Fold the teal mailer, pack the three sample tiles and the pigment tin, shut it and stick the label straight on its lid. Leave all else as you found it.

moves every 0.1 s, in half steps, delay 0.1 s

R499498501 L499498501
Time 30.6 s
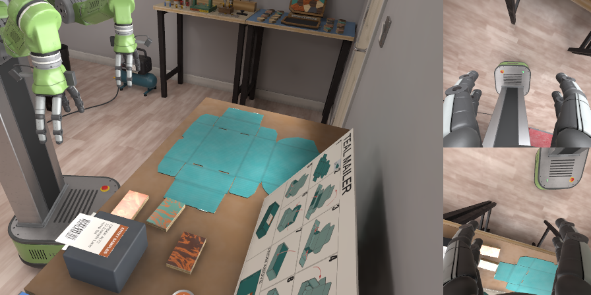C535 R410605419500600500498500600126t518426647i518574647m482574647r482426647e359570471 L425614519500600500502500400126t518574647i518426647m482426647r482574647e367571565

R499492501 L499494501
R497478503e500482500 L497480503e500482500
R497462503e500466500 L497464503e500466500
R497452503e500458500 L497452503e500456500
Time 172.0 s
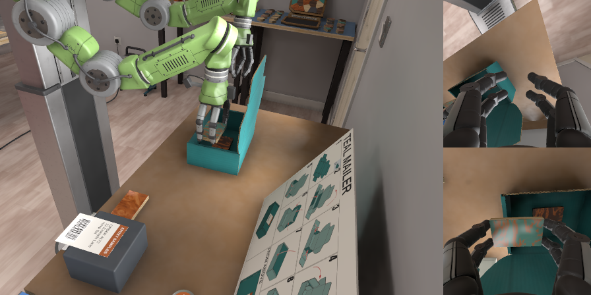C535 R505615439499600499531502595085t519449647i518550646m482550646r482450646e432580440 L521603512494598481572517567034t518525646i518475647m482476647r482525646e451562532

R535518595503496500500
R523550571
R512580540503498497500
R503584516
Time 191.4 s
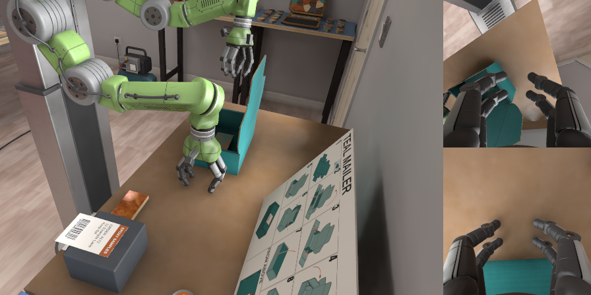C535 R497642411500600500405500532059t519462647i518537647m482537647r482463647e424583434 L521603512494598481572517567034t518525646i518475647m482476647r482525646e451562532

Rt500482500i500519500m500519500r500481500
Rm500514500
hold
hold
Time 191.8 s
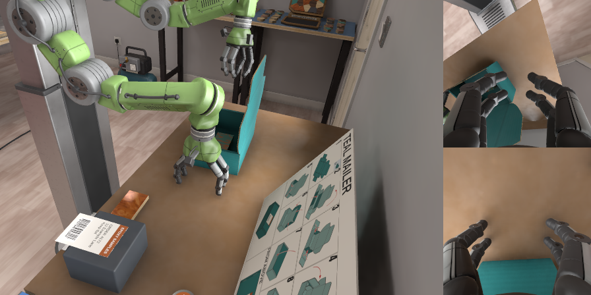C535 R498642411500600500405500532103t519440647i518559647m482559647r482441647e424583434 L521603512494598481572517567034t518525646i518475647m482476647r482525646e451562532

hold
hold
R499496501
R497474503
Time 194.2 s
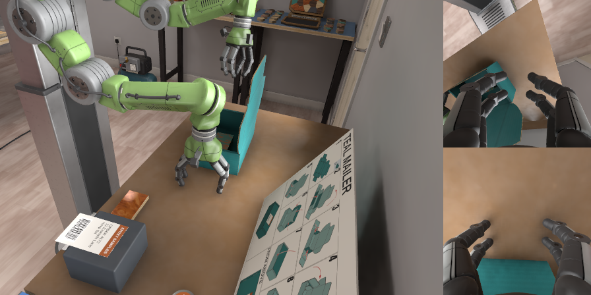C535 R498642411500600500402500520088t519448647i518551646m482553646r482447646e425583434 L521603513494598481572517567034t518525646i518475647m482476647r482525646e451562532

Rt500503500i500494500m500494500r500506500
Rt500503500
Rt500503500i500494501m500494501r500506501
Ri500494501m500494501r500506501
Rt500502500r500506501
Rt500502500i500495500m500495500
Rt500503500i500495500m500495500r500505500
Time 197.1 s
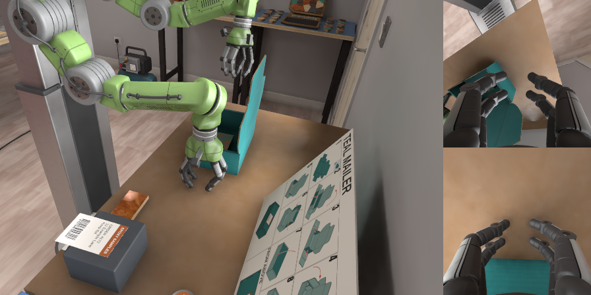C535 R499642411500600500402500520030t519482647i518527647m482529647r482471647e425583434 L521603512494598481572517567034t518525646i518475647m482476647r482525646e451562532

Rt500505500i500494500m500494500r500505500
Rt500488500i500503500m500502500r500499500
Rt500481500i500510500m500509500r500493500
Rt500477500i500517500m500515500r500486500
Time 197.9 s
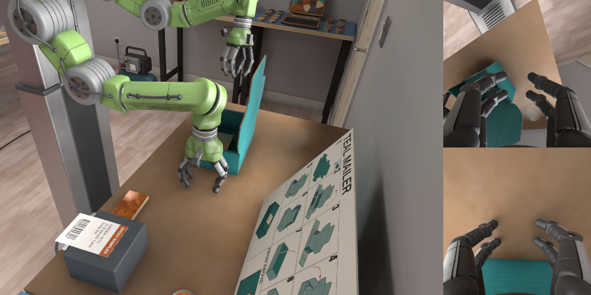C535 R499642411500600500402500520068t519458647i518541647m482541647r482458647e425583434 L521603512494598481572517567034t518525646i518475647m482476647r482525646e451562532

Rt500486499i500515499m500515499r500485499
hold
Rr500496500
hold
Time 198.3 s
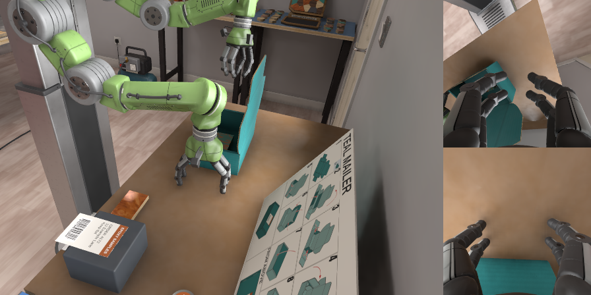C535 R499642411500600500402500520106t519439646i518560647m482561647r482439646e425583434 L521603512494598481572517567034t518525646i518475647m482476647r482525646e451562532

hold
hold
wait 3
R496486501
R496462501
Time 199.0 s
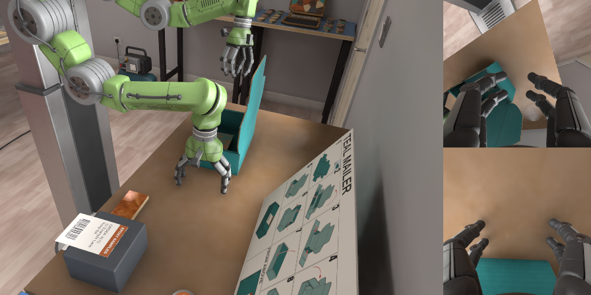C535 R499642411500600500402500520108t519438646i518562646m482562646r482438647e425583434 L521603512494598481572517567034t518525646i518475647m482476647r482525646e451562532

R496442501
R496434501
R499446501
R500472500
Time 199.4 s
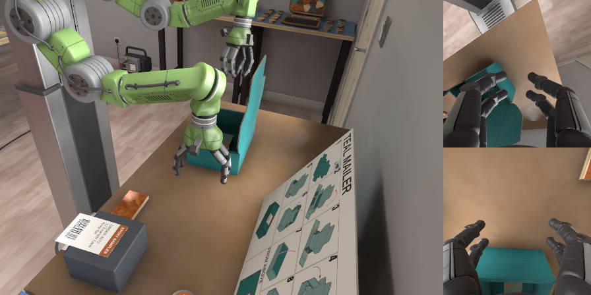C535 R498631411500600500402500520108t519438646i518562646m482562646r482438647e425581434 L521603512494598481572518567034t518525646i518475647m482476647r482525646e451562532

hold
hold
hold
hold
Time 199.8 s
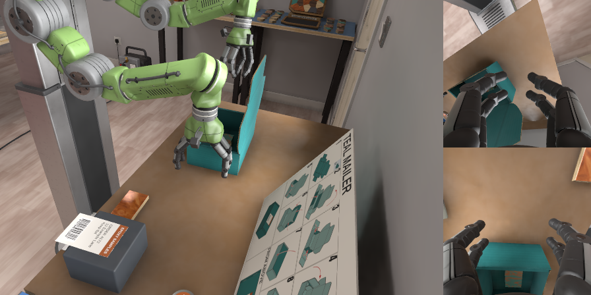C535 R498628411500600500402500520108t519438646i518562646m482562646r482438647e426580434 L521603512494598481572518567034t518525646i518475647m482476647r482525646e451562532

R472490484500536500500
R446482468500574500500
R435480461500588500500
R435482461500588500500
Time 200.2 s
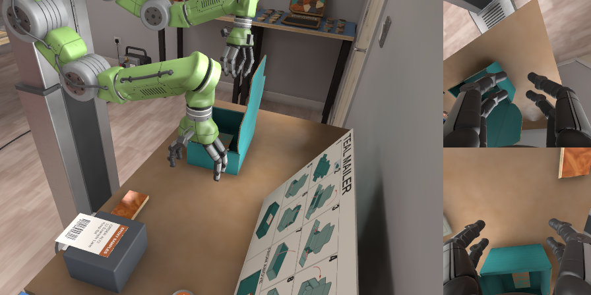C535 R493626408500600500411500545108t519438646i518562646m482562646r482438647e422581434 L521603512494598481572518567034t518525646i518475647m482476647r482525646e451562532

R433486461500590500500
R427492461499590501500
R413500457500590503500
R399508451501588501500
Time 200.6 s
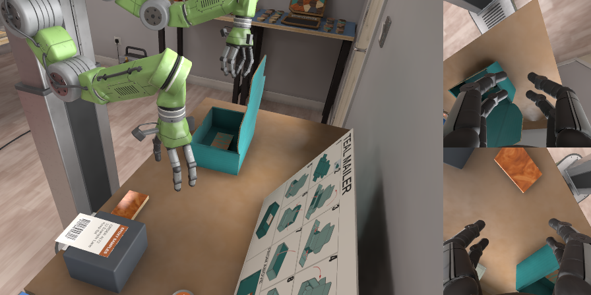C535 R479623400501600500457501590108t519438646i518562646m482562646r482438647e413582435 L521603512494598481572518567034t518525646i518475647m482476647r482525646e451562532

R389516449500588500500
R392520455499584501500
R429514472500554503500
hold
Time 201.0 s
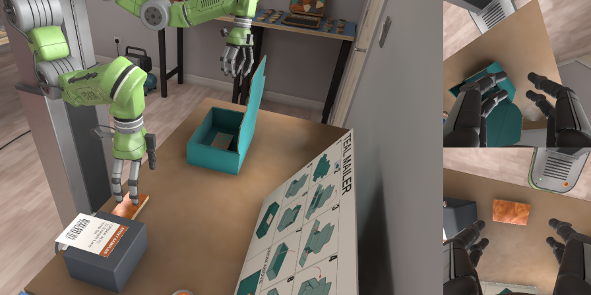C535 R457626389501600500519500598108t519438646i518562646m482562646r482438647e403585441 L521603512494598481572518567034t518525646i518475647m482476647r482525646e451562532

hold
hold
R499500501499500501500
hold
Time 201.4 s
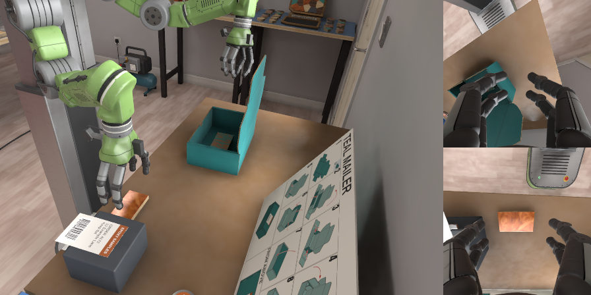C535 R454626388500600500528500596108t519438646i518562646m482562646r482438647e403585441 L521603512494598481572518567034t518525646i518475647m482476647r482525646e451563532

R497516500
R502544496500502500500
R503560494
R500558497
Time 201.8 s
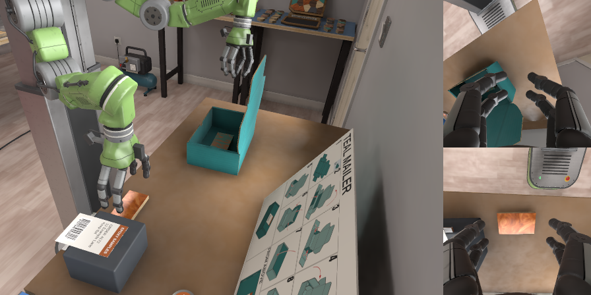C535 R454631388499600500528500596108t519438646i518562646m482562646r482438647e403586441 L521603513494598481572517567034t518525646i518475647m482476647r482525646e451563532

R499546501
R499530501
R497518500
R497510500
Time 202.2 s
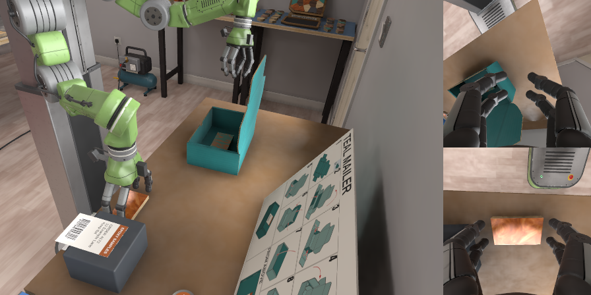C535 R455641387499600500529500596108t519438646i518562646m482562646r482438647e402588442 L521603512494598481572517567034t518525646i518475647m482476647r482525646e451562532

hold
hold
R499504501
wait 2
Rt500508500i500494500m500494500r500505500
hold
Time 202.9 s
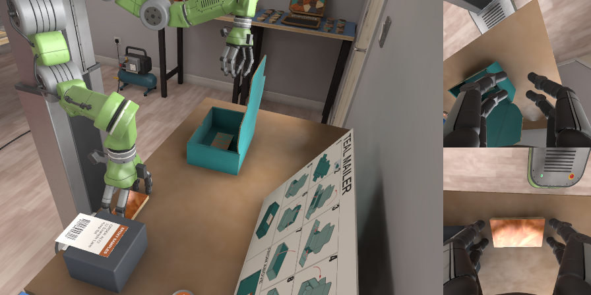C535 R455642387500600500529500596108t519438646i518562646m482562646r482438647e402588442 L521603512494598481572517567034t518525646i518475647m482476647r482525646e451563532

hold
Rt500501501i500493501m500493501r500506501
Ri500493501m500493501r500506501
Ri500493501m500493501
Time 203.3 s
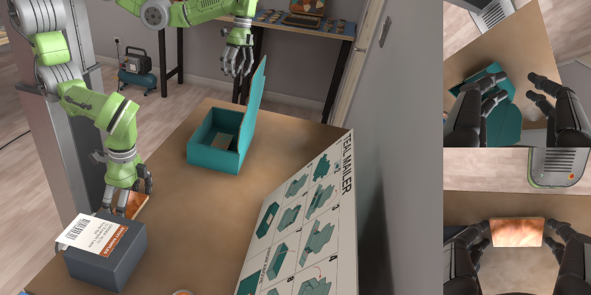C535 R455642387500600500529500596096t519446647i518558646m482558646r482441646e402588442 L521603513494598481572518567034t518525646i518475647m482476647r482525646e451563532

Rt500501500i500494501m500494501r500505500
Ri500494500m500494500r500505500
Rt500502499r500505500
Rt500502499i500494500m500494500r500506500
Rt500502500i500493501m500493501
Rt500502501i500493501r500506501
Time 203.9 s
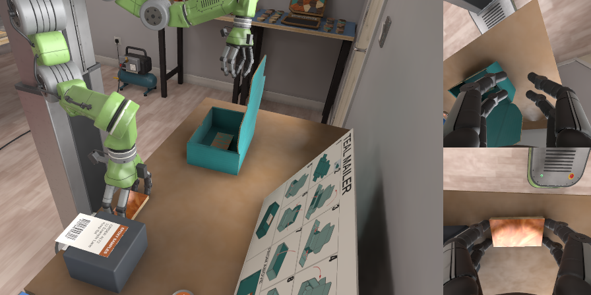C535 R455642387500600500529500596090t519447646i518553646m482553646r482445646e402588442 L521603513494598481572518567034t518525646i518475647m482476647r482525646e451563532

Rt500503501m500493501r500506501
Rt500498500i500499500r500502500
Rt500501500i500495501r500506501
Rt500507500i500487500m500488500r500513500
Rt500512500i500480500m500480500r500520500
Rt500512500i500479500m500480500r500521500
hold
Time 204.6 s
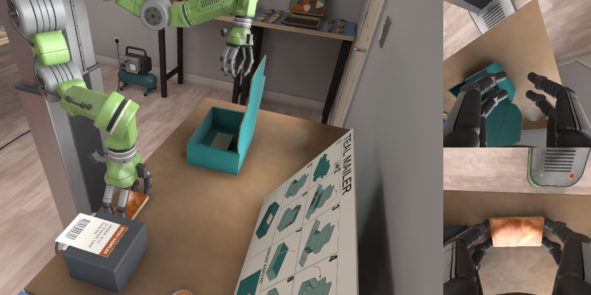C535 R455642387500600500529500596085t519449647i518550646m482550646r482449646e402588442 L521603513494598481572518567034t518525646i518475647m482476647r482525646e451563532

hold
R496480501
R496452501
R500420500
R505404506
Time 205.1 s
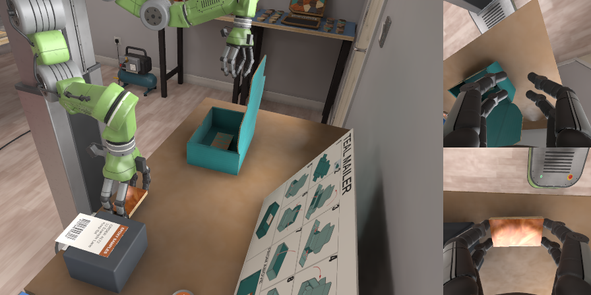C535 R455636387500600500529500596085t519449647i518550647m482549647r482449647e402588442 L521603512494598481572517567034t518525646i518475647m482476647r482525646e451563532

R524408521
R546426539
R567452553
R579476561
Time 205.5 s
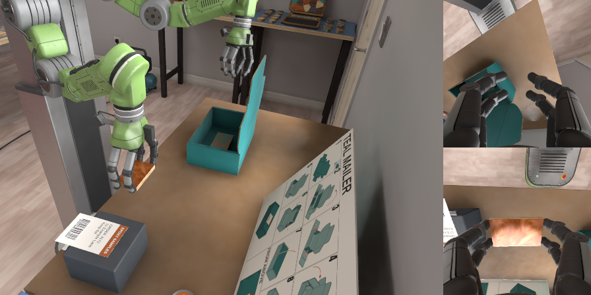C535 R462618393500600499529501596085t519449647i518550647m482549647r482449647e405583439 L521603512494598481572517567034t518525646i518475647m482476647r482525646e451562532

R583486565
R580488568
R576490575
R568492578
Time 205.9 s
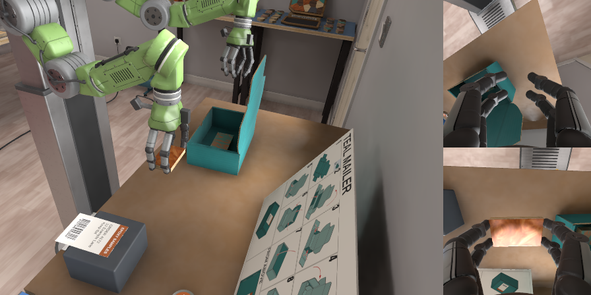C535 R479616407499600499529501596085t519449647i518550647m482549647r482449647e413581436 L521603512494598481572517567034t518525646i518475647m482476647r482525646e451562532

R561494585
R556496589
R553498592
R553498592
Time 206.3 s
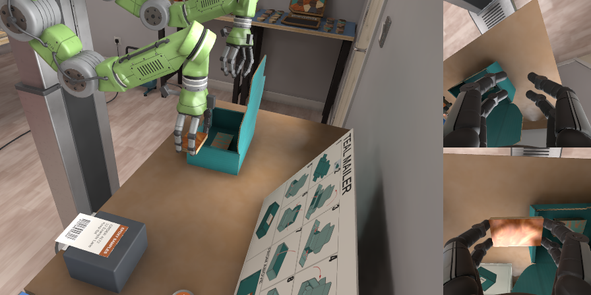C535 R492615425499600499529501596085t519449647i518550647m482549647r482449647e421580437 L521603512494598481572517567034t518525646i518475647m482476647r482525646e451562532

R552498593
R552498593
R551502592
R548512586
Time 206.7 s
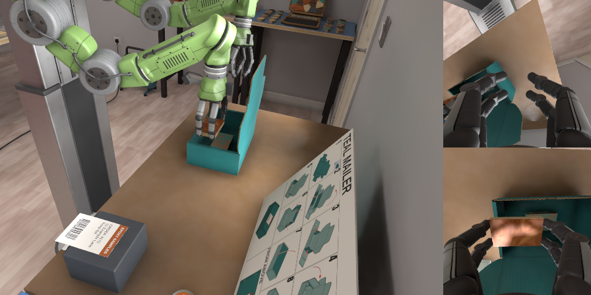C535 R504615445499600499529502596085t519449647i518550647m482549647r482449647e431579441 L521603512494598481572517567034t518525646i518475647m482476647r482525646e451562532

R539542567
R525570545
R509574522
R501564504
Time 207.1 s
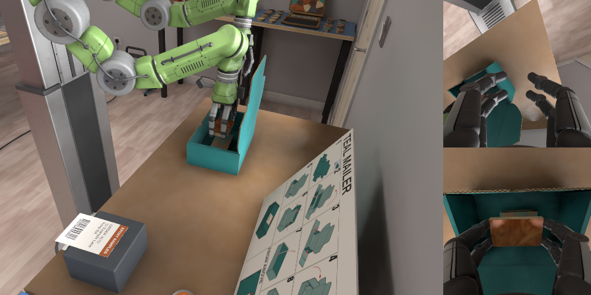C535 R511626458498600499528502596085t519449647i518550647m482549647r482449647e438582446 L521603513494598481572517567034t518525646i518475647m482476647r482525646e451563532

R499548499
R496534498
R497516500
hold
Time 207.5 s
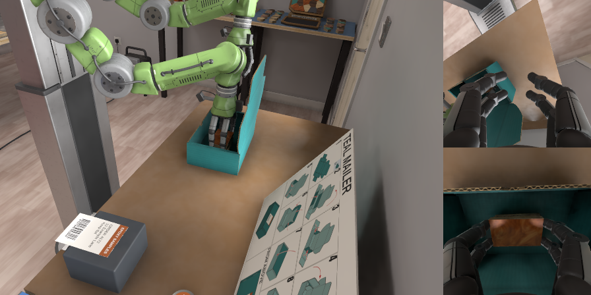C535 R511635458499600499529501596085t519449647i518550647m482549647r482449647e437584446 L521603513494598481572517567034t518525646i518475647m482476647r482525646e451562532

Re493482498
hold
Rt500509500i500486500m500487500r500515500
R497504497t500503500i500495500m500495500r500505500
Rt500499500i500501500m500501500r500499500
Rt500499500i500501500m500501500r500499500
R497496500t500498500i500502500m500502500r500498500
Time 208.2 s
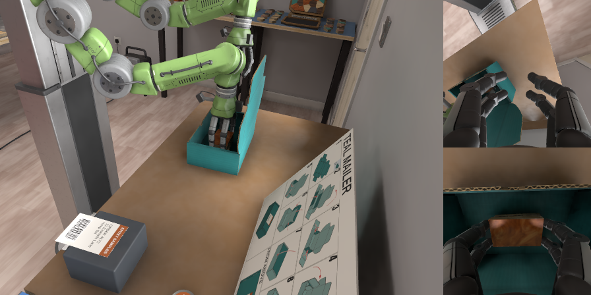C535 R512635458500600500528500596087t519448647i518550647m482550647r482448646e436584446 L521603513494598481572518567034t518525646i518475647m482476647r482525646e451562532

R497464500t500498500i500502500m500502500r500498500
R496430496t500494500i500506500m500506500r500494500
R493412480t500494500i500507500m500507500r500494500
R486414458m500506500r500496500
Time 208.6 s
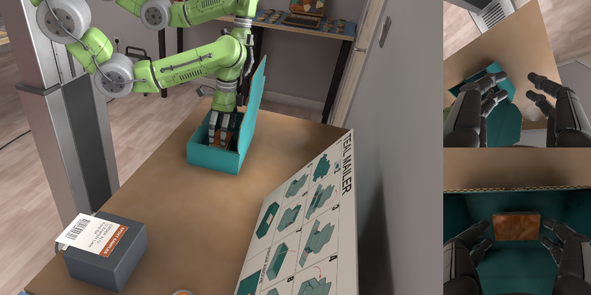C535 R511628458500600500528500596093t519445647i518553647m482553647r482445647e437583446 L521603513494598481572518567034t518525646i518475647m482476647r482525646e451562532

R478440428
R472472404
R469490391
R467496389
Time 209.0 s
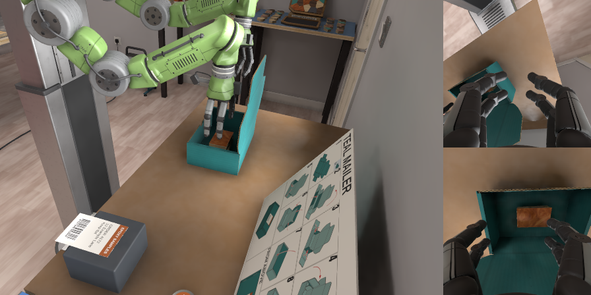C535 R508616444500600500528500596103t519440647i518559647m482559647r482441647e435581442 L521603513494598481572518567034t518525646i518475647m482476647r482525646e451562532

R467498392
R469496391
R469496391
R471498391
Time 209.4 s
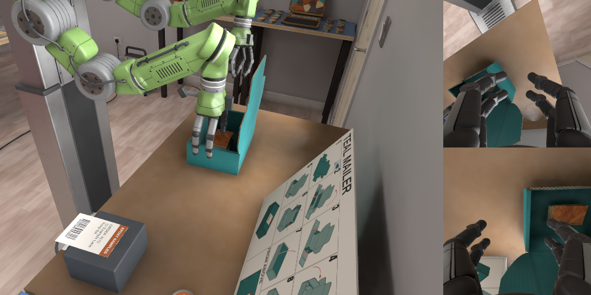C535 R501615421500600500528500596103t519440647i518559647m482559647r482441647e431580435 L521603512494598481572518567034t518525646i518475647m482476647r482525646e451562532

R479500390
R486500389
R490500388
R494500389
